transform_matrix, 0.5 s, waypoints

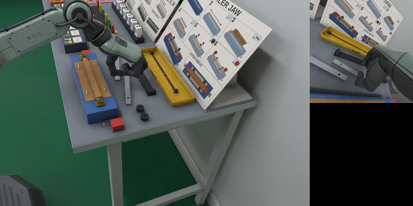R 681 -73 841, 4 -2 -100, 90 -44 4, 12, tips 22 34 128, 23 79 131, 8 53 89, -13 48 80. Base. Camera 375 -690 1361, 42 60 -68, 86 -51 7
matrix: 0.437 0.899 0.041 0.681 0.900 -0.436 -0.017 -0.073 0.003 0.044 -0.999 0.841; gripper: 0.012; thumb: 0.022 0.034 0.128; index: 0.023 0.079 0.131; middle: 0.008 0.053 0.089; ring: -0.013 0.048 0.080
base: 0.000 0.000 0.000

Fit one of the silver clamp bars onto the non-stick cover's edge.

matrix: 0.436 0.899 0.049 0.681 0.900 -0.435 -0.019 -0.073 0.004 0.053 -0.999 0.797; thumb: 0.022 0.034 0.129; index: 0.023 0.078 0.131; middle: 0.008 0.052 0.089
